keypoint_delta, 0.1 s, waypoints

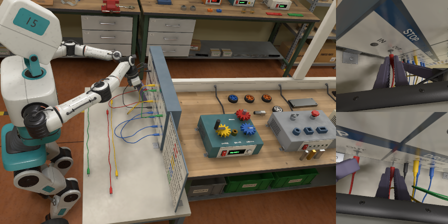R 13 1123 1274, 45 88 -15, 18 -26 -95, 11. L -2 1112 1368, 70 41 -59, 9 -86 -49, 11. Base. Camera 1204, 9 68 72, 99 -13 0

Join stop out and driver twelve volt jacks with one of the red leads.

R509501496503497501499504520 L493500500500509507502491496 B500500500
